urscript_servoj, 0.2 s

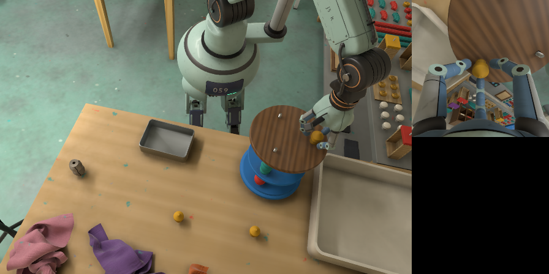R joints -21 17 100 -2 57 -156, 444 170 281, 0 1 -100, -100 5 0, 40, tips 0 -28 146, 24 14 146, -24 14 147. Torso joints 291. Base. Camera 828 -226 962, -51 12 -85, 13 99 6
servoj([-0.3630, 0.2910, 1.7385, -0.0387, 0.9942, -2.7149])
rq_move(184)
set_thumb([0.000, -0.028, 0.146])
set_index([0.024, 0.014, 0.146])
set_middle([-0.024, 0.014, 0.147])
set_torso([0.291])
set_base([0.000, 0.000, 0.0000])

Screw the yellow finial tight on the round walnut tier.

servoj([-0.3627, 0.2913, 1.7383, -0.0383, 0.9943, -2.7104])
rq_move(196)
set_thumb([0.000, -0.024, 0.146])
set_index([0.020, 0.011, 0.146])
set_middle([-0.019, 0.011, 0.147])
set_base([0.000, 0.000, -0.0001])
